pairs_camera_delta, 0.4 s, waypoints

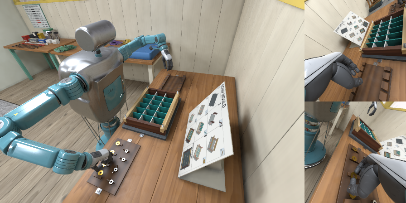R -226 306 680, 7 78 62, 70 -48 53, 8, tips 17 29 106, 18 61 108, 6 43 74. L 114 -256 1088, 7 78 63, -54 -50 67, 18, tips 15 -30 124, 21 -63 126, 4 -63 125. Base. Camera 660, -7 -78 -63

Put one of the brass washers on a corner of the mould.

R: position x=-1 y=-7 z=-6 grip=-8 thumb thumb_x=+1 thumb_y=+3 thumb_z=-2 index index_x=+1 index_y=-4 index_z=-2 middle middle_x=+0 middle_y=+0 middle_z=-5 | L: position x=+0 y=+0 z=+0 grip=+1 thumb thumb_x=+0 thumb_y=+0 thumb_z=+0 index index_x=+0 index_y=-1 index_z=+0 | base forward=+0 left=+0 turn_left=+0.0
